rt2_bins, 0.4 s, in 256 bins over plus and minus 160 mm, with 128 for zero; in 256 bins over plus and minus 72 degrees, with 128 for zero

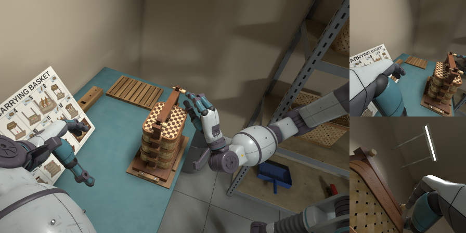R 546 -209 247, 80 -59 10, -6 8 99, 11, tips 21 36 153, 23 80 155, 9 55 93. L 742 134 256, -47 -35 -81, -61 80 0, 119, tips 21 26 145, 30 -142 146, 5 -143 148. Base. Camera 487 456 795, 10 -71 -69, -95 -28 15

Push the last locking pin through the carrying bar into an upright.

0 132 128 128 128 128 128 232 128 128 128 128 128 128 128 128 128 128 128 128 128 128 128 0 128 128 128 128 128 128 128 128 128 128 128 128
